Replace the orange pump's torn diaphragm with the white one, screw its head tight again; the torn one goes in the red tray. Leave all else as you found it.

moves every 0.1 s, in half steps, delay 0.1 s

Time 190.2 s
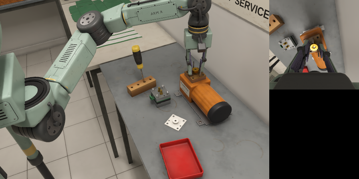C540 R542632430500600500600500490030e455590443

R499500502500488500500
R500500500500442500500e500486496
R500500500500410500500
R500500500500398500500e495476492
R500500500500396500500
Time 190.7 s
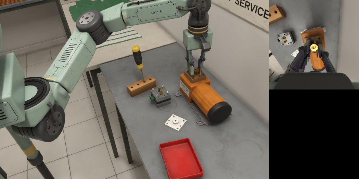C540 R542632430500600500597500526023e455590443

R500500500500402500500
R500500500500414500500e497482493
R500500500500448500500
hold
hold
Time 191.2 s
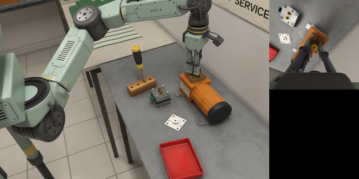C540 R542632430500600500558500581023e454585442

R500500500500500500500
hold
R500500500500502500510
R500500500500514500507
R500500500500530500500
R500500500500560500500
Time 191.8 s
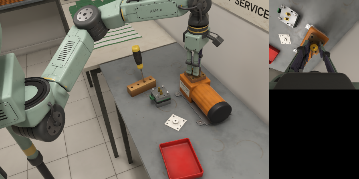C540 R542632430500600500564500577030e454585442

R500500500500588500500e504514505
R500500500500602500500
R500500500500604500500
R500502500499598502500e507518504
R500502500499582502489
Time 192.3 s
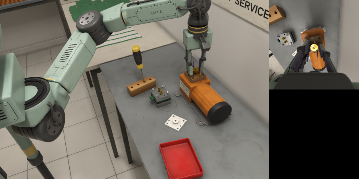C540 R542632430500600500600500506030e454590443

R500500500500538500500
R500500500500490500500
R500498500500442500500e498486496
R499498502500410500500
R499498502500396500500e494478494
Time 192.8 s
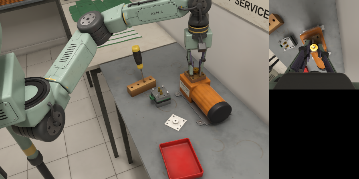C540 R542632429500600500600500507023e455591444

R499498502500396500500
R497498501502404501500e495478492
R498498499502420501510
R498498499500464500507
R500500500500512500500
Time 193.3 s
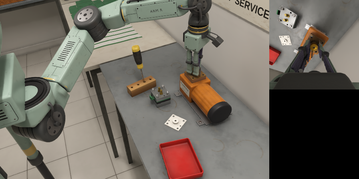C540 R542632430500600500562500578027e454586442

R502502501500558500500e502510504
R500502500500590500500
R500500500500602500500e504516505
R500500500500604500500
R500498500500596500500
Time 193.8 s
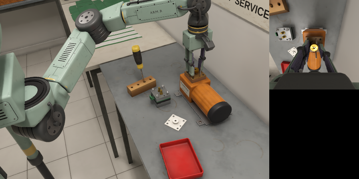C540 R542632430500600500597500525030e454589443

R500500500502582501489e506510501
R500500500502538501500
R500500500500488500500
R500500500500442500500
R499500502500410500500e496484495
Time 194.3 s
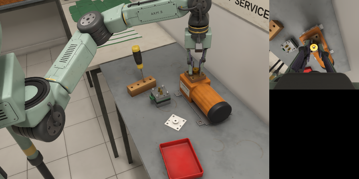C540 R542632429500600500600500491023e455591444

R499500502500398500500
R499500502500396500500e494478494
R497500501500404500500
R498500499500418500510
R498500499500460500507
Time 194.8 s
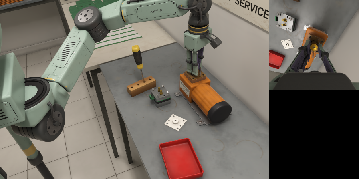C540 R542632430500600500570500572023e454586442

R498500499500512500500
R500500500500558500500e502506501
R502500501500588500500
R500500500500602500500
R500500500500602500500e506518506
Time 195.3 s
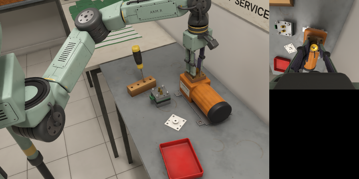C540 R542632430500600500591500542030e454588443

R500500500502598501500
R500500500502580501489
R500502500500538500500
R500500500500488500500e498494499
R500498500500442500500
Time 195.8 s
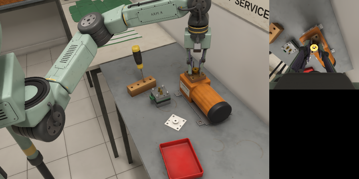C540 R542632430500600500598500482023e455592444

R500498500500412500500e494480494
R500500500500398500500
R500500500500396500500e494480494
R500500500500404500500
R500498500500416500500e494480494
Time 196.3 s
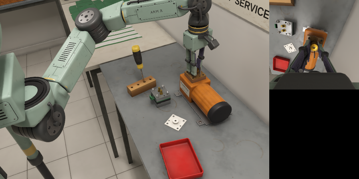C540 R542632430500600500580500560023e454588443

R500498500500450500500
R500496500500482500500
hold
hold
hold
R500498500500512500510
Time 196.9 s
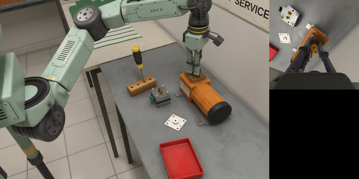C540 R542632430500600500558500581023e454585442

R500498500500530500507
R500500500500562500500
R500500500500590500500e502514504
R500500500500602500500
R500500500500602500500
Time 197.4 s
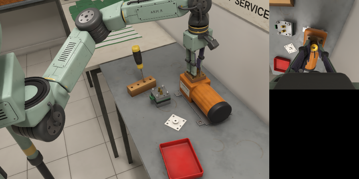C540 R542632430500600500591500542023e454588443

R500500500500596500500e504518505
R500500500500584500489
R500500500500540500500
R500500500500488500500
R500500500500442500500e498484496
